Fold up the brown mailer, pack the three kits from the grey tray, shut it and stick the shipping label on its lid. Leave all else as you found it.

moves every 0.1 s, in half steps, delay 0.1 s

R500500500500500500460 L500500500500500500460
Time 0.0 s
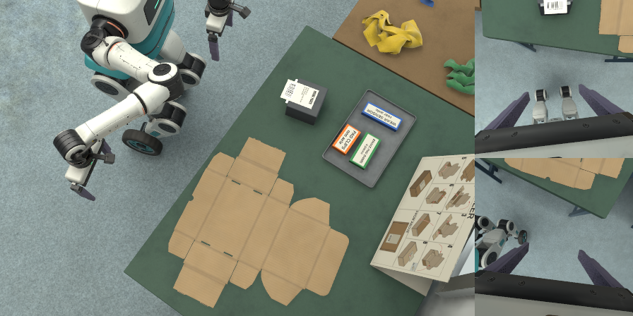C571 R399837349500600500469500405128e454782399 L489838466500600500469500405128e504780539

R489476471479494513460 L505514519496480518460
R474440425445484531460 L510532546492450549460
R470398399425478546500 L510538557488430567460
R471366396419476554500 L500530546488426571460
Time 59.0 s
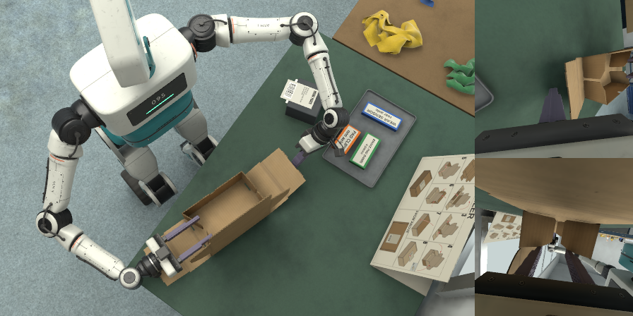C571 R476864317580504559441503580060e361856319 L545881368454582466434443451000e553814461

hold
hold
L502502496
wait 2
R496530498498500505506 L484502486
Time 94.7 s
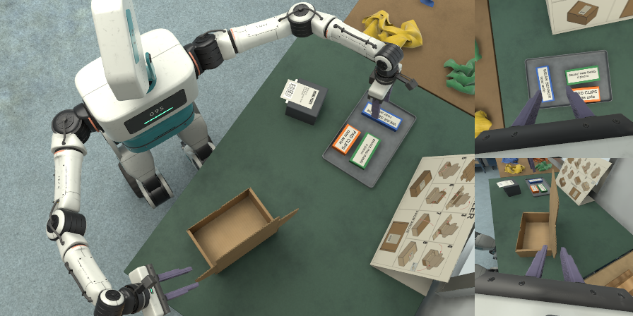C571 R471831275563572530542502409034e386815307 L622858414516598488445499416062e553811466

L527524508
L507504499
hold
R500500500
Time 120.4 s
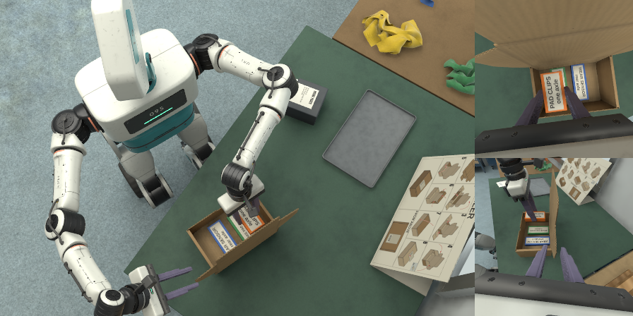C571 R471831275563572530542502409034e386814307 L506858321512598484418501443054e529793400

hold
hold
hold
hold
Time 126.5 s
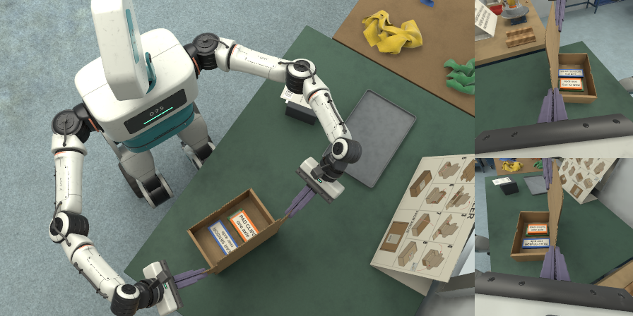C571 R478839278563572530541503409002e386820306 L539839320449572453430497571002e549813420

R490504522494552508506 L482504516506448492506
R491504525493556510500 L479504517507444490500
R492506529493558512500 L477506518507440488500e501462548
R493508532493562510500e474468504 L472508518508438491500e493454525
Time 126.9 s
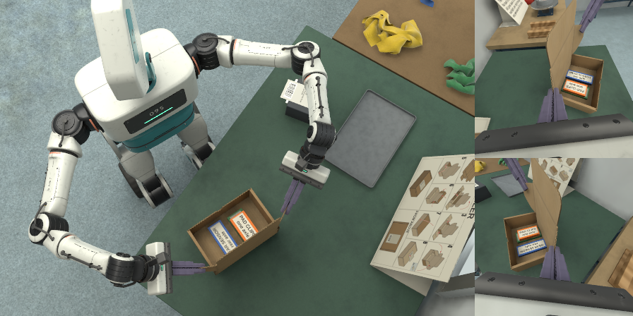C571 R477839283567574499499500400002e367822306 L535839323477574437406501535003e554809438

R496510535496564509500 L471510516507436494506e488456501
R497512536498566505500 L468512514503434497500e485456480
R502514536502566501506 L467514512500432500500e478454460
R504516537503568497500 L467516512498432504500
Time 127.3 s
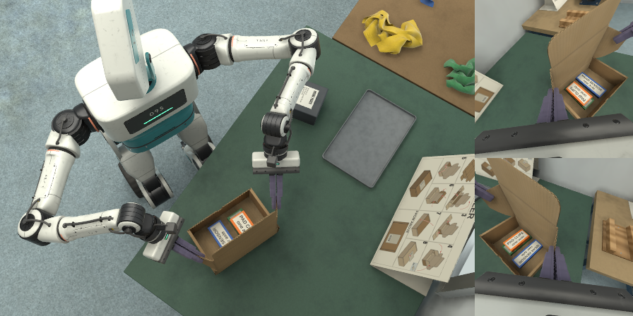C571 R476840290557576468457495410003e368816307 L529840326509576436400505492003e552802438

R505518537507568494500 L466518509499432508500
R506520536510566491500 L466522507495434511500
R501528533509548489500 L468528512493452512500
R493534532505528489500 L474534519492472509500
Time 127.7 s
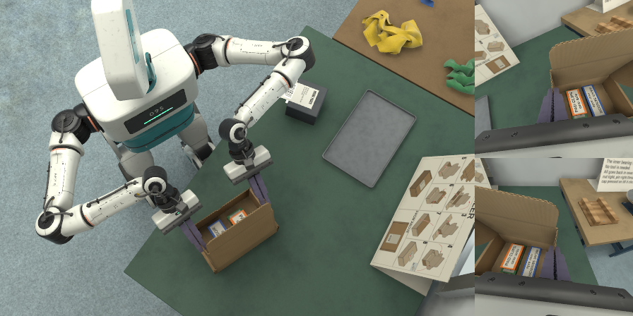C571 R477842297539574444418500443003e383811307 L522842328538573444417500444003e544793424

R487540529501510492500 L479540523493490506500
R485542524501498494500 L483542523495500502500e510512507
R485542520499492497500 L489542521496506498500e510512511
R485540513497490503500 L492540518500510496500
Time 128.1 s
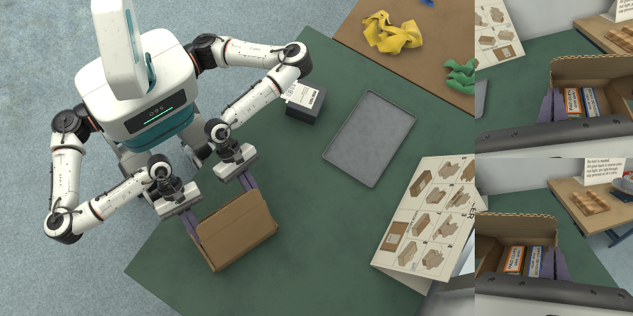C571 R474848303538569438412506452003e385814307 L517848333544569442424494436003e544794421

R489536510496490505500 L495536515502510496500
R490532507498492504500 L498532510503508497517
L499522506
R500514500505498504500
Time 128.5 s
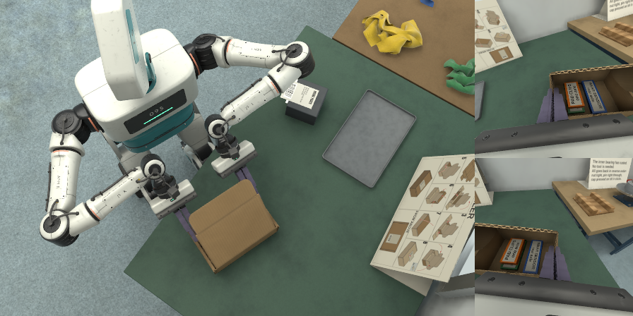C571 R472854305543565437416503446003e381818306 L516854336543564437419497441003e545796423

R500510500 L500510500
hold
hold
hold
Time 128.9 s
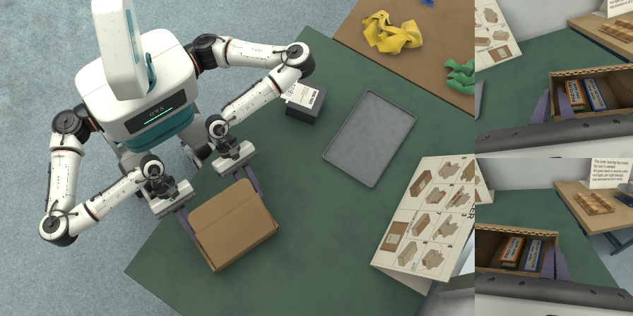C571 R471855306543565437416503446002e380818306 L516856336543566438419498442020e546797423

hold
hold
L493488512
L483474523
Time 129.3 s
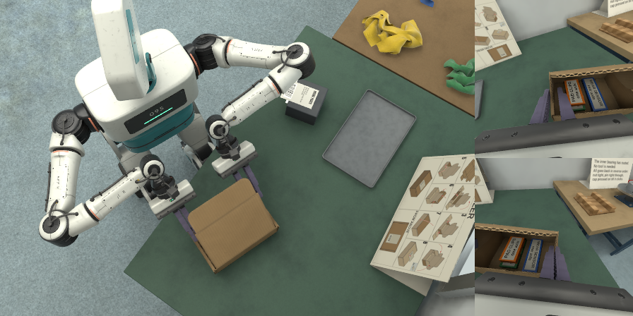C571 R471855306543565437416503445002e380818306 L515855337542566438419497442020e546796423

L479468528
L487472529501498498500
L518484538506488492500e492476508
L548488545513480490500e495478515
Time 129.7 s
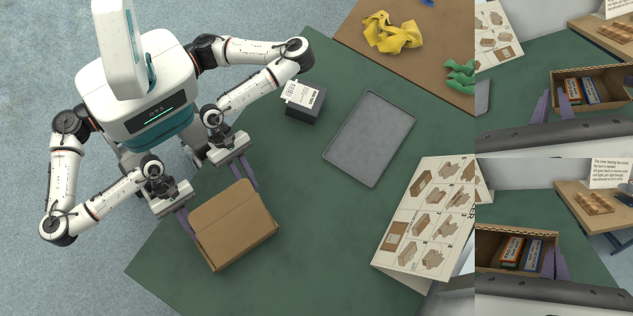C571 R471855306543565437416503445002e380818306 L513849343544566439420499440020e545793425

L540460537517492512500e513492560
L518424528516508538500e525506598
L506404522515516550500
L499402517516520553496
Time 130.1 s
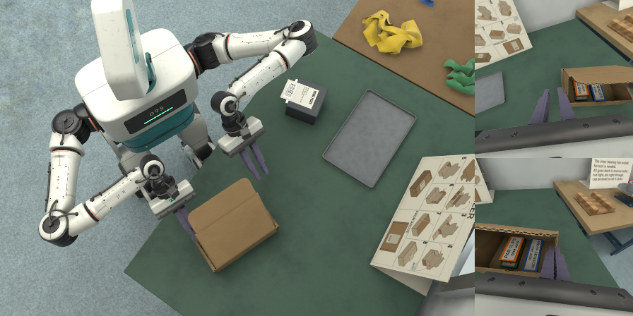C571 R471855306543565437416503445002e380818306 L520837351534579449421494438020e547791438

L484410502516520553500
L466422483518518554500
L445450456519518552500
L431476437520518550496e481494413
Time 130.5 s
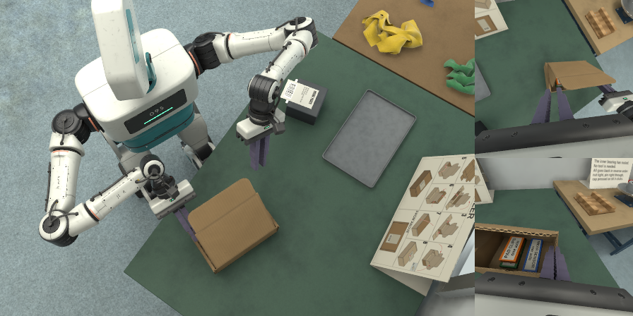C571 R471855306543565437416503446002e380818306 L515818350492590458421468448016e548792441

L426498430519516546500e477500409
L421508431514512539497
L418516433507506523500
L420522439501502507497
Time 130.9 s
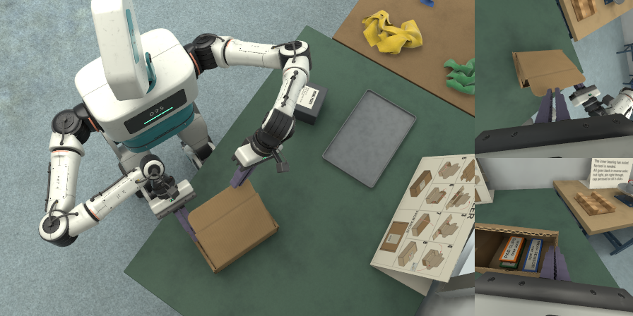C571 R471855306543565437416503446002e380818306 L498818335460587472428451451008e543792422

L430528452
R501508498504500502518 L446532468e483498475
L471522485e491496490
hold
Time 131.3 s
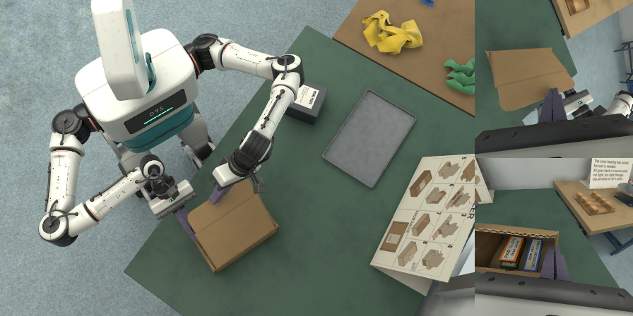C571 R471855305543565437416503446002e380818306 L484823327459587472428450451000e537793411

R502506501
L501502498
hold
hold
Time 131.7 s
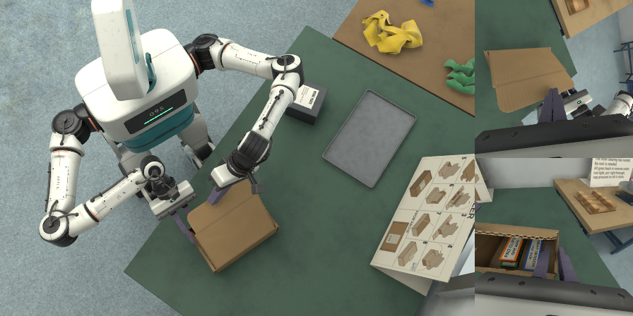C571 R471856305542566438416503446020e380819306 L484824326459587472428450451000e537792411

hold
R493488512
R483474523
R481468529e500470504
R477472523499502502500e502470505
